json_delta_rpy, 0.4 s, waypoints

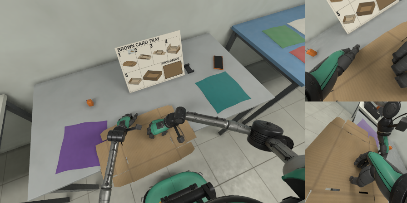R 432 27 820, 0 0 -100, 20 98 0, 40, tips 15 19 124, 21 75 125, 4 73 124, -12 75 122, -28 77 109. L 540 144 802, -3 -24 -97, -99 12 1, 0, tips 64 -96 80, 23 -81 105, 6 -84 110, -13 -78 106, -32 -69 91. Base. Camera 201 111 1601, 49 -15 -86, -34 -94 -4

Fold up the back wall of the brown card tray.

{"right": {"position": {"x": 4.1, "y": -0.5, "z": -9.5}, "rotation": {"roll": -0.5, "pitch": 0.5, "yaw": 0.5}, "grip": 0.46, "thumb": {"thumb_x": 0.4, "thumb_y": -0.3, "thumb_z": 0.2}, "index": {"index_x": 0.1, "index_y": -0.1, "index_z": 0.7}, "middle": {"middle_x": -1.0, "middle_y": 7.0, "middle_z": 3.2}, "little": {"little_x": 0.1, "little_y": -0.2, "little_z": 0.0}}, "left": {"position": {"x": 0.4, "y": -1.0, "z": 0.9}, "rotation": {"roll": 0.1, "pitch": -0.3, "yaw": 0.0}, "thumb": {"thumb_x": 0.0, "thumb_y": -0.4, "thumb_z": -0.8}, "index": {"index_x": 0.4, "index_y": -0.3, "index_z": 0.0}, "middle": {"middle_x": -1.0, "middle_y": 1.0, "middle_z": 1.1}, "ring": {"ring_x": 0.1, "ring_y": -0.5, "ring_z": -0.1}, "little": {"little_x": 0.4, "little_y": 0.2, "little_z": -0.3}}}
